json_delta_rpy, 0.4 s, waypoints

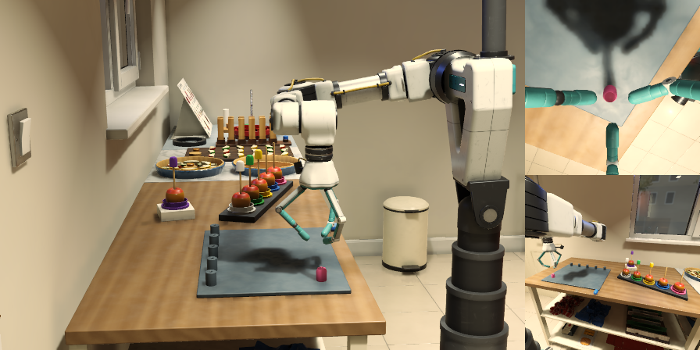R 402 122 877, 0 -1 -100, -100 4 0, 40, tips 0 -26 167, 23 13 167, -23 13 167. Base. Camera 571 1597 1379, -3 -98 -22, -100 3 -1

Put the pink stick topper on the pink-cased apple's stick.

{"arm": {"position": {"x": -4.3, "y": 16.3, "z": -47.5}, "rotation": {"roll": 0.4, "pitch": -0.2, "yaw": 0.0}, "thumb": {"thumb_x": 0.0, "thumb_y": 0.9, "thumb_z": 0.0}, "index": {"index_x": -0.4, "index_y": -0.2, "index_z": -0.2}, "middle": {"middle_x": 0.5, "middle_y": -0.4, "middle_z": -0.2}}, "base": {"forward": 0.1, "left": -0.1, "turn_left": 0.0}}
